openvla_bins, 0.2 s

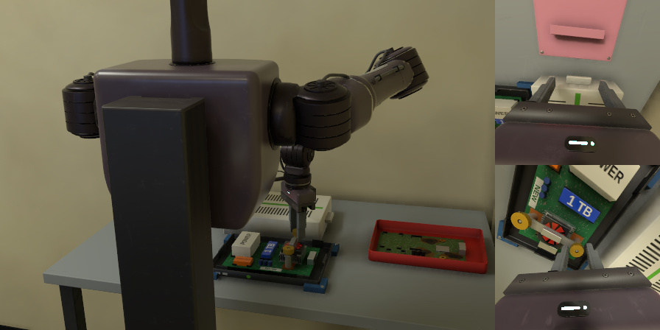R 129 168 1427, 3 95 30, -33 -27 90, 34. L -62 88 1664, 3 95 30, 29 -29 91, 85. Base. Camera 1503, -3 -95 -30

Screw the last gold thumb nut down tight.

128 128 128 125 50 104 78 128 128 128 128 128 128 197 128 128 128
